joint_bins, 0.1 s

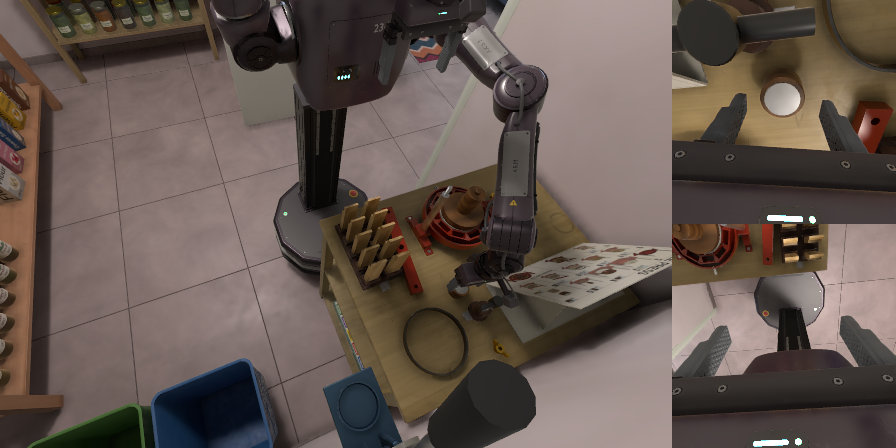R joints 168 11 -109 104 -63 73 -172, 308 16 1273, 0 0 -100, 0 -100 0, 110. L joints 89 7 -126 44 -62 24 122, 628 148 823, 0 0 -100, -19 -98 0, 73. Torso joints 734. Base. Camera 724 -324 1618, -43 23 -87, 37 93 6

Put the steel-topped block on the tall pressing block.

128 128 128 128 128 128 128 255 123 126 127 123 131 128 127 168 128 128 128 128
